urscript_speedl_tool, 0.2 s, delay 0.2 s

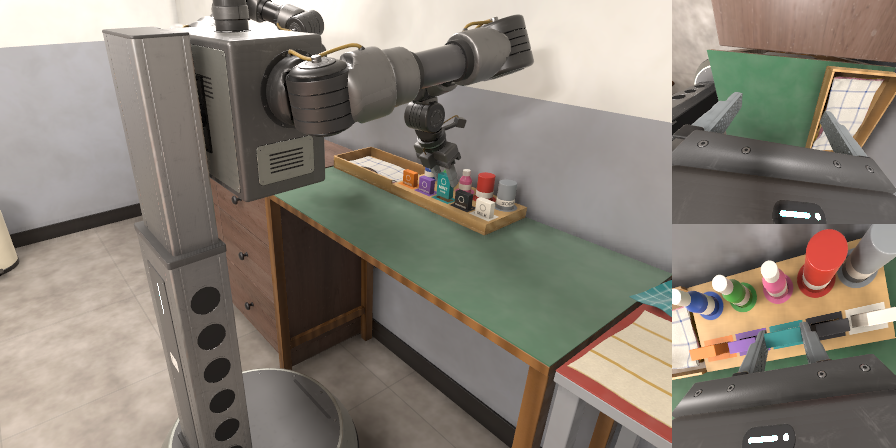R 286 460 1190, 38 88 27, 58 0 -81, 44. L -75 380 1447, 1 100 0, 88 -1 47, 110. Base. Camera 547, -1 44 90, 100 2 0

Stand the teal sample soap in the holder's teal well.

speedl(in_tool([-0.014, 0.001, 0.017, 0.00, 0.00, 0.00]), a=5) # right
rq_move(159) # right
speedl(in_tool([0.000, 0.000, 0.000, 0.00, 0.00, 0.00]), a=5) # left
rq_move(0) # left
set_base([0.000, 0.000, 0.00])
